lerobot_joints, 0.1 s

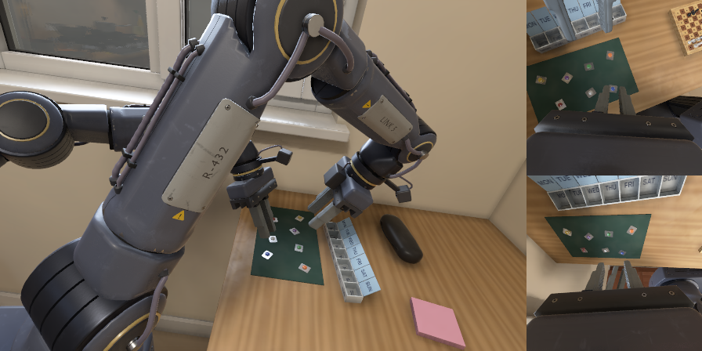R joints 41 14 -25 86 19 83 27, 289 -521 119, 20 44 -88, -98 17 -13, 35. L joints -54 88 31 26 -15 75 -59, 301 -429 68, -31 -37 -88, -82 57 4, 17. Torso joints 416. Camera -161 -328 452, 87 -15 -48, -10 -99 12
{"right_j1.pos": 41.3, "right_j2.pos": 14.0, "right_j3.pos": -25.2, "right_j4.pos": 85.5, "right_j5.pos": 19.0, "right_j6.pos": 83.2, "right_j7.pos": 27.4, "right_grip.pos": 32, "left_j1.pos": -54.1, "left_j2.pos": 87.9, "left_j3.pos": 31.1, "left_j4.pos": 25.9, "left_j5.pos": -15.1, "left_j6.pos": 74.8, "left_j7.pos": -58.9, "left_grip.pos": 15, "t1.pos": 415.7}

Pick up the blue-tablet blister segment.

{"right_j1.pos": 41.8, "right_j2.pos": 14.6, "right_j3.pos": -25.9, "right_j4.pos": 85.3, "right_j5.pos": 20.0, "right_j6.pos": 83.8, "right_j7.pos": 30.0, "right_grip.pos": 32, "left_j1.pos": -54.0, "left_j2.pos": 89.6, "left_j3.pos": 31.8, "left_j4.pos": 25.6, "left_j5.pos": -15.2, "left_j6.pos": 72.9, "left_j7.pos": -63.5, "left_grip.pos": 15, "t1.pos": 415.7}
